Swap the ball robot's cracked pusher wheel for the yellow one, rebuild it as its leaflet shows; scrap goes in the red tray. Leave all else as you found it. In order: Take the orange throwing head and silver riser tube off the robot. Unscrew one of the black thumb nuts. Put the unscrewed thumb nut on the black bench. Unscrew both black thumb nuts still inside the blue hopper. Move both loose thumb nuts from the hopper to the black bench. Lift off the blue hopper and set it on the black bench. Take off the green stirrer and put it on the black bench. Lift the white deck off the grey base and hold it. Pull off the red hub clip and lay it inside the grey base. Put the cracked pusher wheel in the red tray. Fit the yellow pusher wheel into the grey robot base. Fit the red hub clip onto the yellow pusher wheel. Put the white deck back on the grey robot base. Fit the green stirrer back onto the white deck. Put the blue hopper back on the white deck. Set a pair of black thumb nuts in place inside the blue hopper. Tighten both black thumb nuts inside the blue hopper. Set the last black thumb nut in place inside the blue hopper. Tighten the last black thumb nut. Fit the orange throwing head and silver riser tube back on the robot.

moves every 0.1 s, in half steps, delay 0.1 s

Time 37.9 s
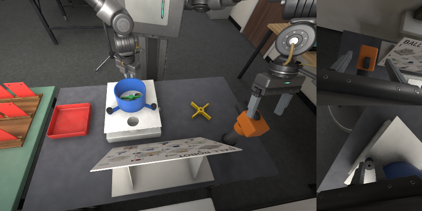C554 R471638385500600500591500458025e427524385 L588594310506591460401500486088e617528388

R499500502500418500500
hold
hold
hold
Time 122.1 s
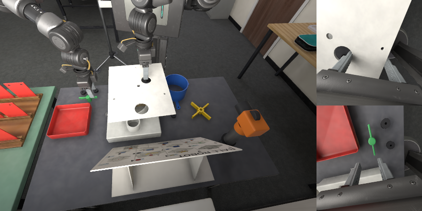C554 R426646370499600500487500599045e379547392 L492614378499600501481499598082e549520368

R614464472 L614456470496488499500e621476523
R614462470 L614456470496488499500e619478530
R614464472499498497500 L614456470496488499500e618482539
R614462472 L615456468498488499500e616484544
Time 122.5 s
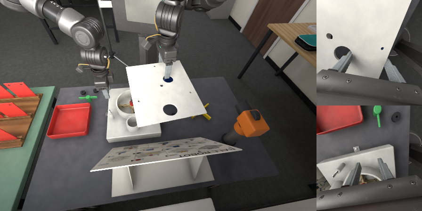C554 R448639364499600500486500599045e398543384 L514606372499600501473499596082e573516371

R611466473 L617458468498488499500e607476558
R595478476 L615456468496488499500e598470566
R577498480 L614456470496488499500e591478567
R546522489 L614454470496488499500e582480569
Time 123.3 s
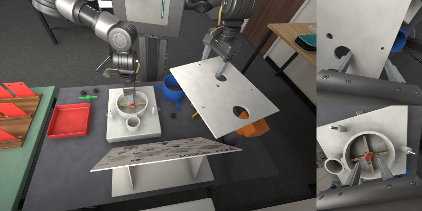C554 R475638357500600500485500599045e423544379 L558590360499600501458498591082e609509393

L556476485496494499500e518492527
L526486492e503488516
L508492496
hold
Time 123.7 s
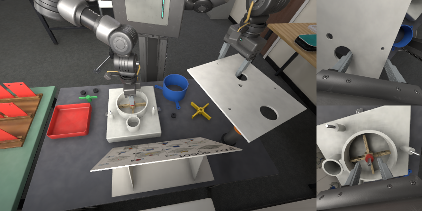C554 R476640357500600500485500599045e424546379 L570586357499600501454498589082e614509399

R497500501
L500496500496500499500
R499502502
R499504502
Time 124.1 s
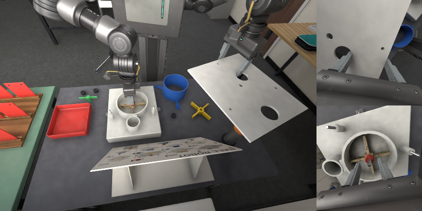C554 R475640357500600500485500599045e423546379 L570586357499600501454499589082e614508399

R497512501
R497518501502500501500
R497526501
R499528502
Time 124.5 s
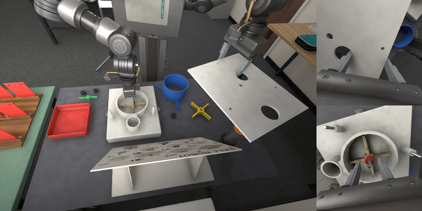C554 R475642357500600500486500599045e424547379 L570586357500600501454499589082e614508399

R499526502
R499520502
R499512502
hold
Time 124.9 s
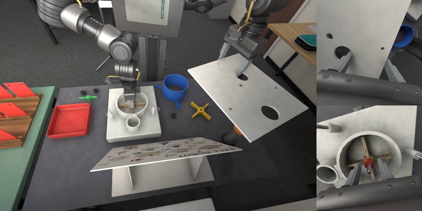C554 R475647357500600501485499599045e424551378 L570586357500600501454499589082e614508399

R500500500
hold
hold
R499498502500500500460
R499498502500500500460
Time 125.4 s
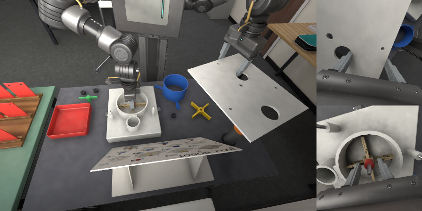C554 R475648357500600501485499599045e424551378 L570586357500600501454499589082e614508399

R500498500500500500460
R498500499500500500462
hold
hold
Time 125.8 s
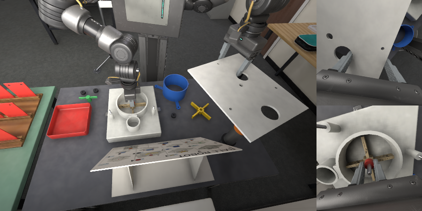C554 R475648357500600501485499599023e424551378 L570586357500600501454499589082e614508399

hold
R499496502
R499490502
R499480502
R499466502
R499446502e495456507
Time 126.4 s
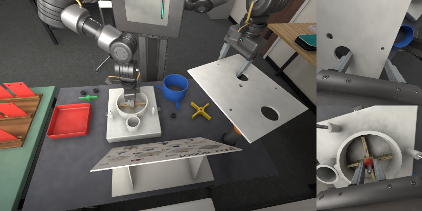C554 R475646357500600501485499599023e424551378 L570586356500600501454499589082e614508399

R499434502
R497422497
R494426492
R487446476
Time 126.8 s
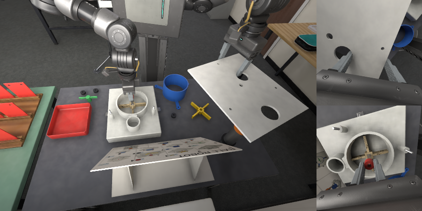C554 R475633356500600500485500599023e423542380 L570586357500600501454499589082e614508399

R480474461
R470510441
R464536426
R459556416498500499500
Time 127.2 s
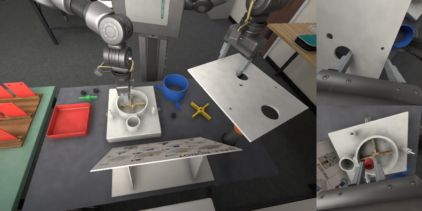C554 R471630348500600501485499599023e423538380 L570586357500600501454499589082e614508399

R458562413
R457564415
R460562420
R470556434
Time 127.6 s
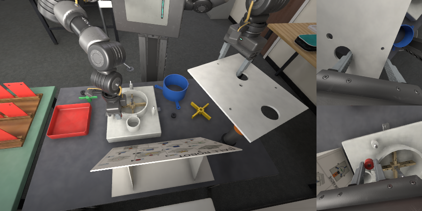C554 R463641332500600501485499599023e427548378 L570586357500600501454499589082e614508399

R478550452
R488542473
R494536487
R497526497
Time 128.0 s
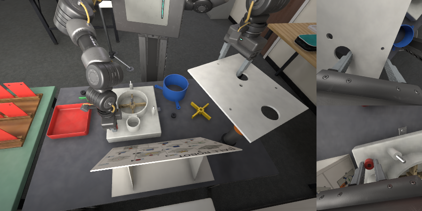C554 R459651324500600500485500599023e434558378 L570586356500600501454499589082e614508399

R500516500
R499508502
hold
hold
R499502502500500500521
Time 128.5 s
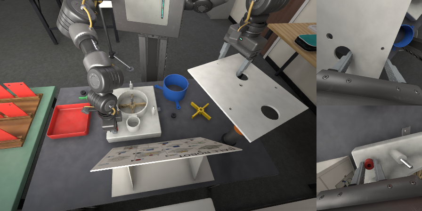C554 R459653323500600500485500599023e435561378 L570586357500600501454499589082e614508399

hold
hold
hold
hold
hold
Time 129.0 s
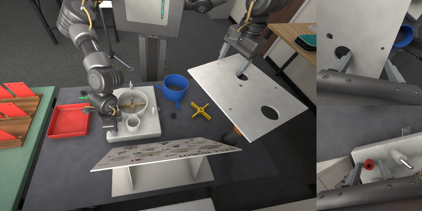C554 R459654323500600500485500599044e435561378 L570586357500600501454499589082e614508399

R500494500
R500484500
R499466502
R501446504
R506434513
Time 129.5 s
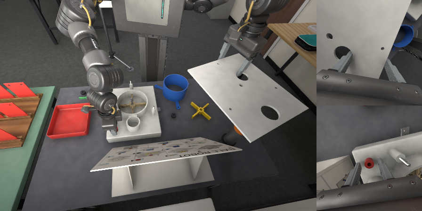C554 R459651323500600500485500599044e434559378 L570586356500600501454499589082e614508399

R516434527
R530444547
R545454566
R555466585e477456507
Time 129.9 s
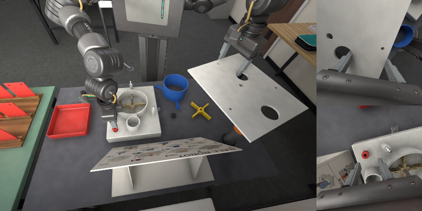C554 R462639328500600500485500599044e430550378 L570586357500600501454499589082e614508399

R564472596e485466506
R565480599
R563488594
R553502580
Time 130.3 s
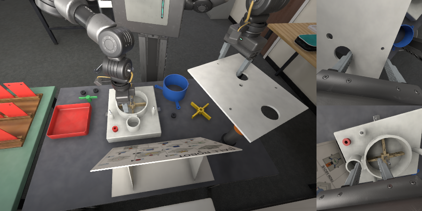C554 R473634344500600499485501599044e426543379 L570586357500600501454499589082e614508399

R542518561
R528540541
R515556524
R505558510
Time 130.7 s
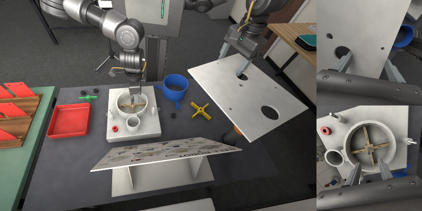C554 R482636357500600500485500599044e429545379 L570586357500600501454499589082e614508399

R501544503
R500526500
hold
hold
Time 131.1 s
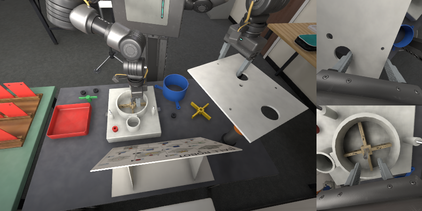C554 R483645358500600500485500599044e430552378 L570586356500600501454499589082e614508399

hold
R497504501500500500485
R497508501
R497516501
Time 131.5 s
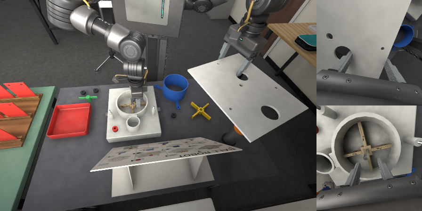C554 R482646358500600500485500599042e430552378 L570586357500600501454499589082e614508399

R499522502
R499528502
R500528500e506512500
R500522500e504508499
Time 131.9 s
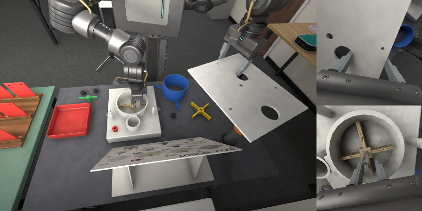C554 R482650358500600500485500599029e430555378 L570586357500600501454499589082e614508399

R500514500
R500506500
hold
hold
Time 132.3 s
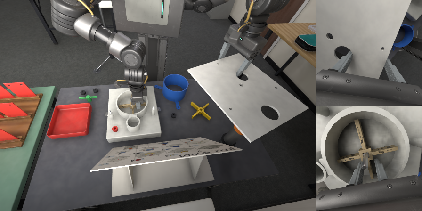C554 R482653358500600500485500599029e431557377 L570586357500600501454499589082e614508399

hold
hold
R499498502500500500470
hold
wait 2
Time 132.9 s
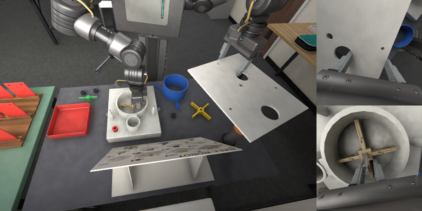C554 R482653358500600500485500599015e431557377 L570586357500600501454499589082e614508399

hold
hold
R499496502
R500492500
R499480502
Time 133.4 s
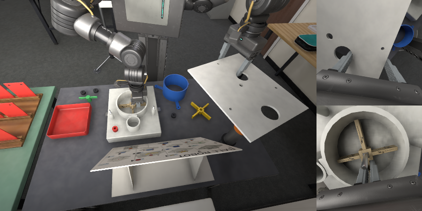C554 R482653358500600500485500599007e431557377 L570586357500600501454499589082e614508399

R499468502
R499452502
R499434502
R499418502
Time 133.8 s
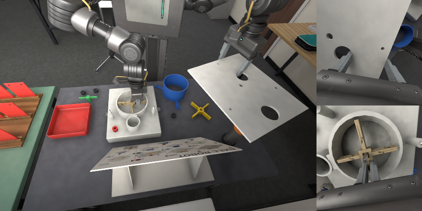C554 R482647358500600500485500599007e430553378 L570586356500600501454499589082e614508399

R500406500e497420514
R492410499e498414518
R480422495e487424519
R462448493
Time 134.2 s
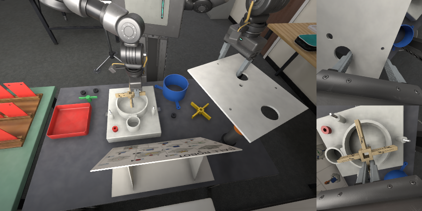C554 R482630358500600500485500599007e429540380 L570586357500600501454499589082e614508399

R441474488 L498496499
R419502483 L498496499496500499500
R402524477
R395538474
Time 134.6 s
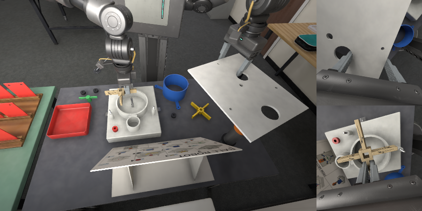C554 R470626355500600500485500599007e421534382 L570586357500600501454499589082e614508400

R393544473
R392544475
R388544474
R390542475
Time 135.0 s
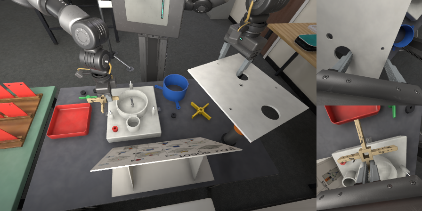C554 R450634350500600500485500599007e406539383 L570586357500600501454499589082e614508400

R388542474
R390542475
R392542475
R395542474
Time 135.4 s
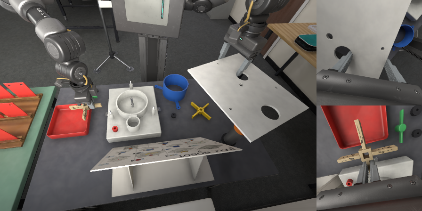C554 R429642345500600500485500599007e393545386 L570586357500600501454500589082e614508400

R398540475
R414532479
R437524487
R465512492
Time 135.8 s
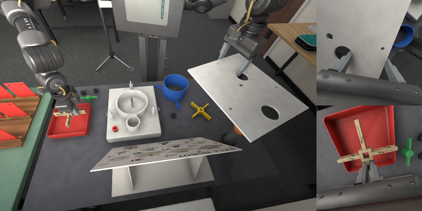C554 R411650341500600500485500599007e385551388 L570586357500600501454500589082e614508400

L500498500
hold
hold
R499500502
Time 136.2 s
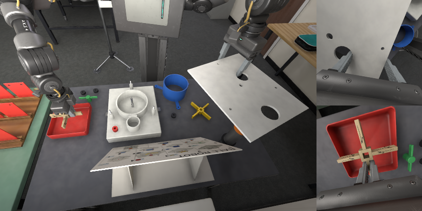C554 R408651340500600500485500599007e383552389 L570586357500600501454499589082e614508399

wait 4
L500496500
hold
hold
R499502502
R501506503
R501514503
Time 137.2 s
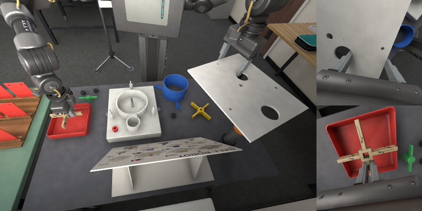C554 R408651340500600500485500599007e383552389 L570586356500600501454499589082e614508399

R502522501
R500534500e511516493
R500542500e506522494
R499548502e511528493
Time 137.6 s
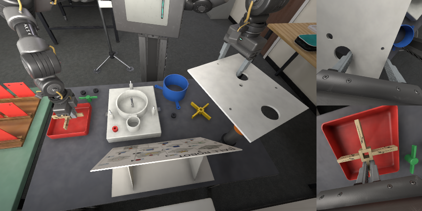C554 R408655340500600500485500599007e384555388 L570586357500600501454500589082e614508399

R499546502e504534495
R499538502e506526496
R500524500
hold
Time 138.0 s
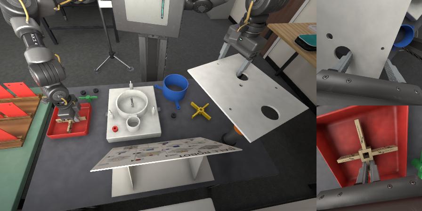C554 R408664340500600500485500599007e385560387 L570586356500600501454499589082e614508399

hold
hold
hold
R500500500
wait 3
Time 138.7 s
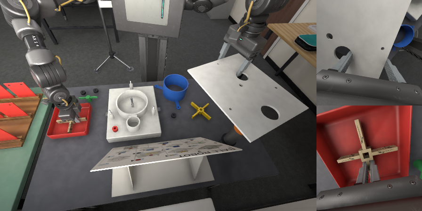C554 R408665340500600500485500599007e386561387 L570586357500600501454499589082e614508399

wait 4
R500500500500500500523
hold
hold
R499500502
hold
hold
